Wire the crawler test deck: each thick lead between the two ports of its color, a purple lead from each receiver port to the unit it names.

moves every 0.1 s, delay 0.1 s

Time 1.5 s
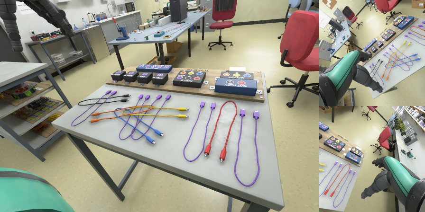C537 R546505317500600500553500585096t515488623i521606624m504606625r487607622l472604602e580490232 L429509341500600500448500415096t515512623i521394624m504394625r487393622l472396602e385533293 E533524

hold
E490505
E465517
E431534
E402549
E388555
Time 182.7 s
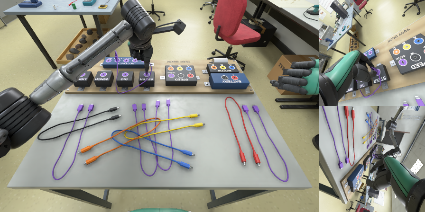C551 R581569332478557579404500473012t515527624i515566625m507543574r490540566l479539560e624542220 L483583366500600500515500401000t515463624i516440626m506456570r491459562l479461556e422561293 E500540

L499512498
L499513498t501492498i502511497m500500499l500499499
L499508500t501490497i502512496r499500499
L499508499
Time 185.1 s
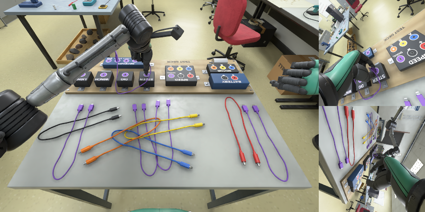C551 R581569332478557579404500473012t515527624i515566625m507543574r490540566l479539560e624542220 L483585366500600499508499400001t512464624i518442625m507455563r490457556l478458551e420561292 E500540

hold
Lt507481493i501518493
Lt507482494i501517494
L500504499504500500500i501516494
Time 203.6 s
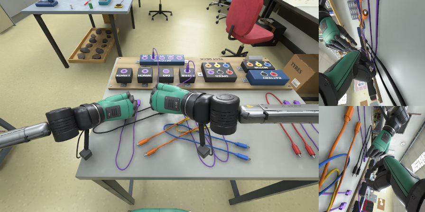C551 R497587331494557582400495497012t515527624i515566625m507543574r490540566l479539560e606541277 L468601334502556583400506498000t514463624i515440626m506456570r491460561l479461555e374554251 E500540

L498502501
Lm500500497r500499497l500499498
hold
Lm500500497l500499498
L498500500m500500497r499499499
L497494499
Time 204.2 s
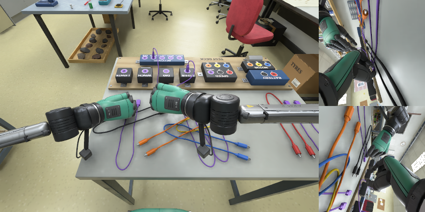C551 R497587331494557582400495497012t515527624i515566625m507543574r490540566l479539560e606541277 L468600334501556583400506498000t514463624i515440626m507456565r491459557l479460552e374554251 E500540

R498500500 L494487498
R492499501 L489480499t502489496i502515495m500499499r500499499l500499499
R485499502 L482481499t502494498i502510497
R476500503 L472487499i502508497r500498499l500499500
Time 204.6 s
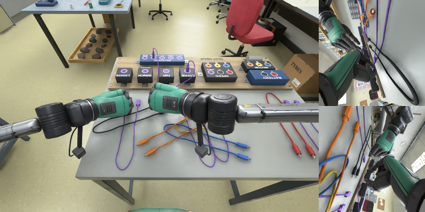C551 R495587331495556582400495497012t515527624i515566625m507543574r490540566l479539560e605541278 L464595334501556583400505497001t514464624i516441626m507455563r490458557l478459551e373550249 E500540

R468501504 L466495499r500499500
R461503505 L466499499499500500500t501492498i501507498
R461506505e464508525 L472500500m500500501
R469513503e470511518 L480500500
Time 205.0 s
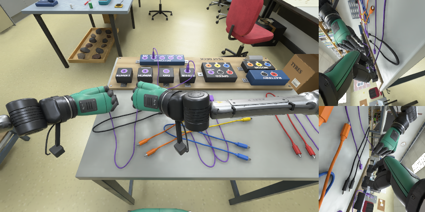C551 R482588333495557582400495497012t515527624i515566625m507543574r490540566l479539560e595543287 L452593333501557582400506497002t514465624i516440626m507455563r490457556l478458551e369542240 E500540

R481518502500501500500e479513510 L487500500
R491519501
R497514500 L498499500
hold
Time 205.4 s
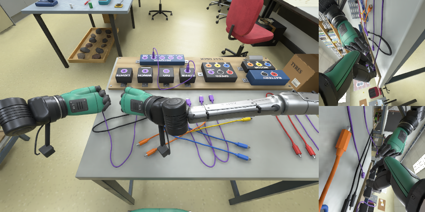C551 R475594333496557582400495498012t515527624i515566625m507543574r490540566l479539560e585548292 L447593333501557582400506497002t514465624i516440626m507455564r490457556l478458551e368539236 E500540

R501502500
hold
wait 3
L501500500
R501499500 L502500500
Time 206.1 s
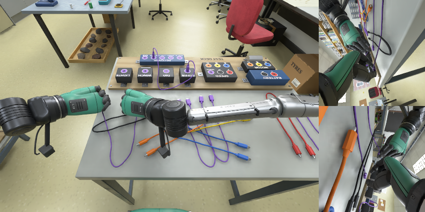C551 R475596333495557582400495498012t515527624i515566625m507543574r490540566l479539560e585549291 L447593333501557582400506497002t514465624i516440626m507455564r490457556l478458551e368539236 E500540

hold
R501500500
hold
hold
R501503501500499500500t500501500
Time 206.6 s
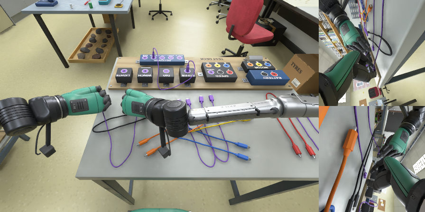C551 R475596334495557582400495498012t515527624i515566625m507543574r490540566l479539560e585549291 L448593333501557582400506497002t514465624i516440626m507455564r490457556l478458551e369539237 E500540

R501506502t500503500i500499500
R501509502t501508499i501494499m500500499r500500498l500501499
R500510501t500501500i500499500m499500500r499500500l500501500 L500499500
R500509500t500506499i500494499m500500499r500500499l500500499
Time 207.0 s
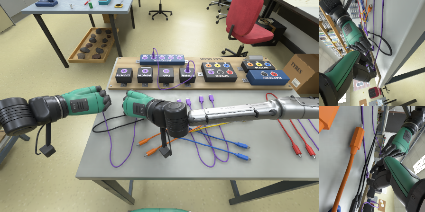C551 R476598334495557582400495497006t515532624i516563625m507543573r490540565l479539559e585550291 L448593333501557582400506497002t514465624i516440626m507455564r490457556l478458551e368539237 E500540

R500507500t500497501i499502501m500500501r500500501l500500501
R501504500
Rt502496501i499504501
Rt503495501
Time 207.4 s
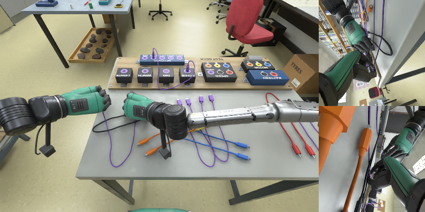C551 R476600334494556583400495497006t513532624i515562625m506543574r490540566l479539560e585552291 L448593333501557582400506497002t514465624i516440626m507455564r490457556l478458551e368539237 E500540

Ri500503500
Rt504495501i500503500
Rt503503501i501496501
Ri500497500
Rt502505500i500495500
Rt502507499i501492499
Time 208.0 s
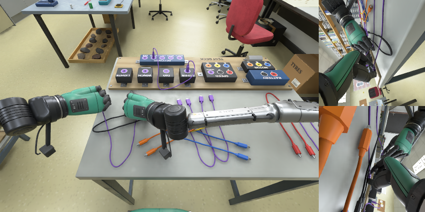C551 R476600334494556583400495497006t513532625i515563626m506543574r490540566l479539560e585552291 L448593333501557582400506497002t514465624i516440626m507455564r490457556l478458551e368539237 E500540

Rt502507500i501493500
Rt502503500i501492499 L500500500
Rt502506498i501492497m500500499r500500499l500500499
Rt503512495i503486494m500500497r500500497l500500497
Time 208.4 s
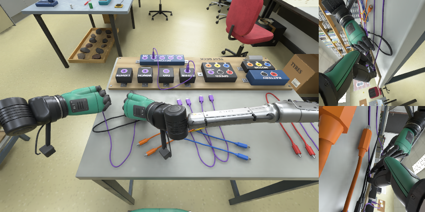C551 R476600334494556583400495496002t513535625i515561627m506543574r490540566l479539560e585552291 L448593333501557582400506497002t514465624i516440626m507455564r490457556l478458551e369539237 E500540

Rt504518493i504480492l501500497
Rt503516494m500500497r500500497
Ri503481493m500500497r500500497l501501498
Rm500500497l501500498
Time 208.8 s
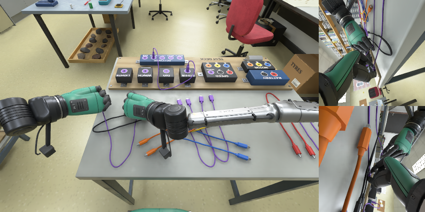C551 R475600334494556583400494497000t514537624i516560626m506544571r490540563l479539557e585552291 L448593333501557582400506497002t514465624i516440626m507455564r490457556l478458551e369539237 E500540

Rm500500497r500500497l500500498
Rm500500497r500500497l500500498
hold
Rm500500497r500501497l500501498
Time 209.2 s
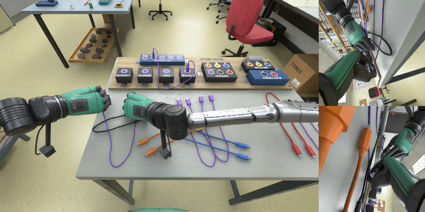C551 R475600334494556583400494496000t514537624i515560626m507544567r490540559l479540554e585552291 L448593333501557582400506497002t514465624i516440626m507455564r490457556l478458551e369539237 E500540

hold
Rm500500497l500501498
hold
R501501500499500500500m500501498r499501499l500501499 L500499500
R501492499497500500500 L500493499498501500500
R500481498494500500500 L500485498495500500500
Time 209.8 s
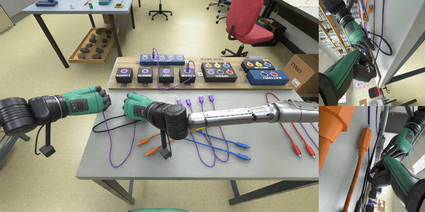C551 R476600334494557582400494496000t514537624i515560626m507544563r490542557l478542551e585552290 L448593333501557582400506497002t514465624i516440626m507455564r490457556l478458551e369539236 E500540

R499468497489500499500t502513496i503483494r500502499e500464507 L500476496490500500500
R499463495484500499500t502507498i502490497e500454507 L500470494484500500500t500493498i501509497
R499455494479500499500t502508498 L501464493479501500500
R500451494475500500500t502510497i501488496 L502461493476500499500
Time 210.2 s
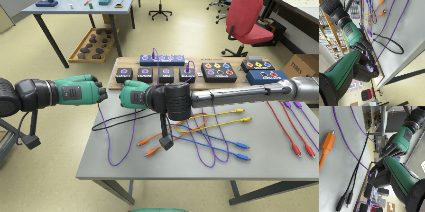C551 R476589333495569572400495497001t514536624i517559626m507545563r490543556l478542551e586541293 L447583332501569572400505496002t514465624i516440626m507455564r490457556l478458551e368537236 E500540

R500443494472501501500t502513496i502486495e499457498 L501456494474499498500t500491497i501510497
R500436493468503502500t502515495i502484494e495471499 L501452493471498497500t501489496i502511496m500500499
R501433496466506503500t502517494i502483494e492480501 L501448494469496497500t502488496i502513496
R505433506466510506500e490484502 L502447497469492495500t502486496i502515495
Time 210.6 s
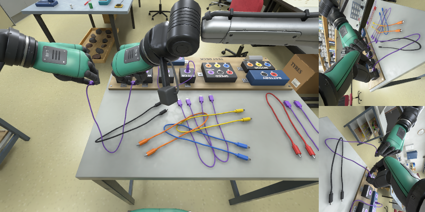C551 R476566329496592540400494503001t514535624i516559626m507545563r490543556l478542551e585524292 L448566328503590543400506493002t513465624i516441625m507455563r490457556l478458551e370535243 E500540

R510443523469514508500e490491503 L503451507471488493500t502485495i502516494
R517463544473518509500t503516495i503484494e490501505 L507461522474484492500t503484494i503517493r500500499
R522484560478522509500t503516494e489506506 L510473537477480491500t503485495i503515494e522491543
R524497568482525510500t503515495i503485494e489508506 L512486546480477491500t503484494i503515494e522493537
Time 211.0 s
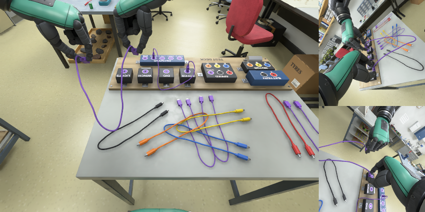C551 R480547339490599502404490526001t513536624i516559626m507545563r490543556l478542551e581520294 L450549332509599507404510473001t513465624i516442625m507455563r490457556l478458551e375533260 E500540

R524500569486527510500t503516494i502483493e488506506 L511494550484474490500t503483494i502516494e521495531
R524500568489528509500t503517494i502483493e486504506 L511499549488472490500e518498524
R524502567491530508500e482503507 L511502548491471491500e516499520
R523501567492530508500i503483494e477501508 L511505548492470492500e516499517
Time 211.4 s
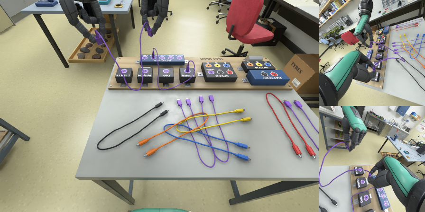C551 R488546366475596489422487561001t513536624i516559625m507545563r490543556l478542551e576522296 L455546350523597490421513439001t513465624i516442625m507455563r490457556l478458551e384531273 E500540

R523504565492530508500e471501508 L510511546492470492500e514500515
R522511560492528508500e466504509 L508521538493472492500e509504508
R519520554493528507500 L506531530494473492500
R513538539493528507500 L502541518494472492500
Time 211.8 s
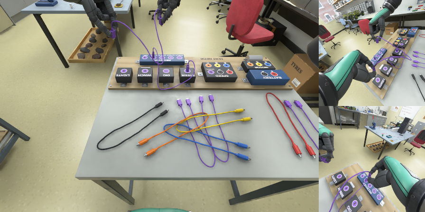C551 R495548388462592489449489585001t513536624i516559626m507545563r490543556l478542551e564523299 L459550365535593490448511415001t513465624i516441625m507455563r490457556l478458551e390531279 E500540

R509555524493529507500 L500548509493471492500
R506562511493527507500 L499549502493471492500
R503557503494524506500e519515498 L500546500493474493500t503488496i502511496
R500547499496517504500e511510498 L499539499495482495500t502493498i501507498e495507494
